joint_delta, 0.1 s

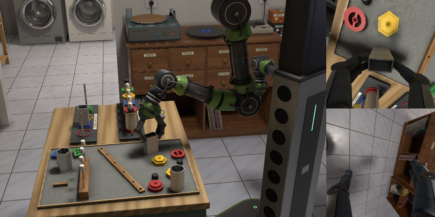R joints 15 -19 112 0 -102 0, 384 -303 759, 50 -13 -86, 83 -22 51, 126, tips 0 -75 146, 12 74 147, -12 74 147. L joints 62 -18 135 -15 -79 -159, 200 504 900, 0 0 -100, 9 100 0, 47, tips 0 33 146, 12 -32 147, -12 -32 147. Torso joints 632. Base. Camera -963 1337 1717, 71 -55 -44, -62 -79 -1

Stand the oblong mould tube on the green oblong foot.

Ri500500500m500500500 L500502501500497499484t500491497i500506498m500506498 B500500500
